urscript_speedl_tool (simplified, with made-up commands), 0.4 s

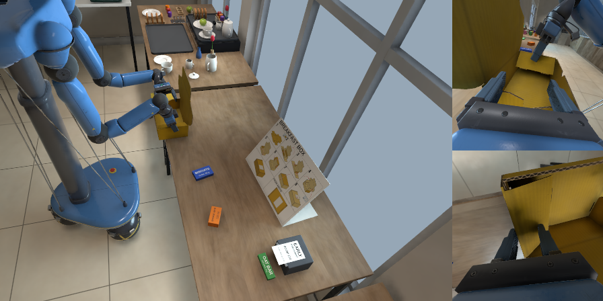R -176 1116 1197, 24 93 26, -34 -18 92, 43. L -236 1100 1391, 42 15 -89, -91 2 -42, 86. Base. Camera 1971, 7 73 68, 100 -9 0

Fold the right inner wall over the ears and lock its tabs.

right: speedl(in_tool([0.013, -0.027, 0.071, 0.40, -0.10, -0.02]), a=5)
right: rq_move(130)
left: speedl(in_tool([0.000, 0.000, 0.000, 0.00, 0.00, 0.00]), a=5)
left: rq_move(15)
set_base([0.000, 0.000, 0.000])
